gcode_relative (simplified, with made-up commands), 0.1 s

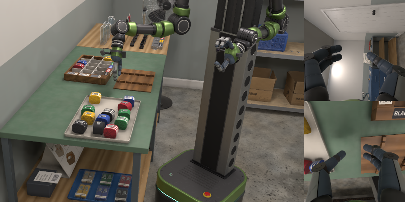R 469 -324 92, -2 -2 -100, -81 -59 3, 42, tips 0 -30 145, 12 29 147, -12 29 146. L 441 221 349, 99 -6 16, 17 11 -98, 55, tips 0 37 135, 12 -35 135, -12 -36 136. Base. Camera 1756 951 845, -70 -56 -44, -65 76 7

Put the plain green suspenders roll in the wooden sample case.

T1 G91 G1 X18.6 Y24.3 Z-0.2 A0.0 B-0.2 C0.3 S42.6
T2 G91 G1 X0.0 Y0.0 Z0.0 A0.0 B0.0 C0.0 S55.2
